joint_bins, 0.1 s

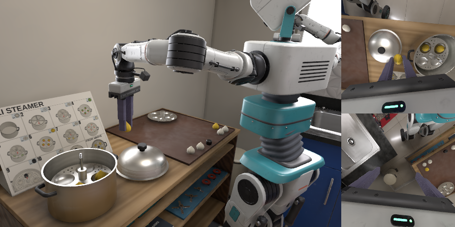R joints 146 76 -108 119 -59 115 -112, 300 -350 396, 0 0 -100, 34 94 0, 128. L joints 61 114 -66 110 100 -83 33, 255 564 215, 1 -1 -100, -58 81 -1, 31. Torso joints 398. Base. Camera -519 868 558, 80 -51 -33, -52 -85 5

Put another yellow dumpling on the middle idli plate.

128 128 128 128 128 128 128 255 129 126 127 107 128 123 114 59 128 128 128 128
